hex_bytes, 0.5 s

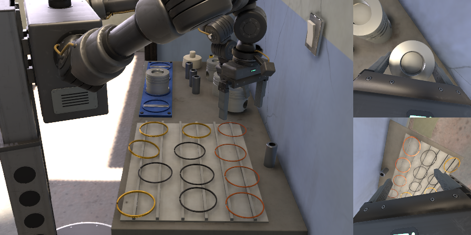R 167 429 852, 0 100 0, -81 0 -59, 110. L 244 618 1382, 32 91 28, 66 0 -75, 99. Base. Camera 700, 1 47 88, 100 -2 0

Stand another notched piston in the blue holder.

80080080080080080000049D4555A08D082A5293FB800800800
